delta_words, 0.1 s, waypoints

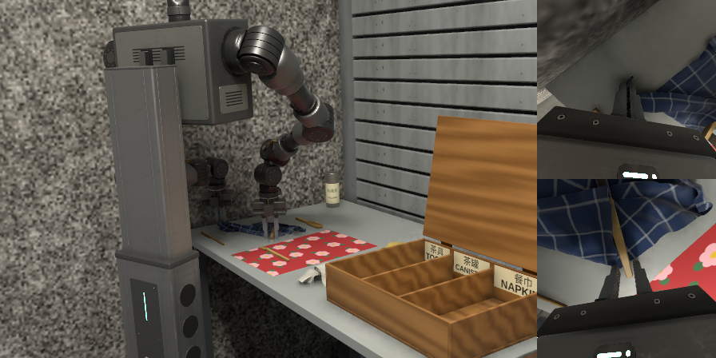R -25 624 2040, 0 100 0, 99 0 -10, 24. L -206 612 2179, 3 99 10, 96 0 -27, 3. Base. Camera 639, -1 21 98, 100 6 0

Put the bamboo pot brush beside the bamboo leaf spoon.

R left 1 up 1 tipaway 0 close 24 L right 0 open 3 B500500500
